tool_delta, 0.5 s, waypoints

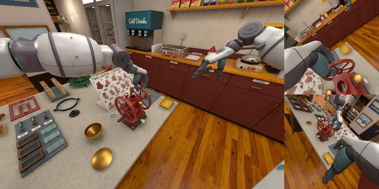R 393 264 527, 0 100 0, -99 0 14, 84, tips 21 -12 152, 22 129 153, 8 54 94. L -12 340 526, 1 100 2, -66 2 -75, 31, tips 21 -32 153, 34 -83 155, 9 -84 154. Base. Head -22 37. Camera 600, 0 61 80, 100 0 0

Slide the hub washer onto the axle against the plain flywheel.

R486521514500500508489t500507501i499486502m500500499 L498503479500500500505t500504500i500496500m500497500 B500500500
